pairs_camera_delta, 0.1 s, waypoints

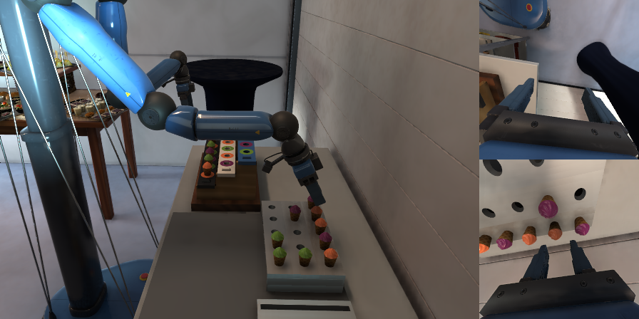R 210 96 943, 46 80 39, 1 -44 90, 43. L -234 -231 1593, 13 89 43, 2 -44 90, 94. Base. Camera 638, 1 -90 -44

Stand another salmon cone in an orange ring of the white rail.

R: position x=+3 y=+10 z=+1 rotation rx=-0.5 ry=+0.0 rz=+0.2 | L: position x=+0 y=+0 z=+1 | base forward=+0 left=+0 turn_left=+0.0
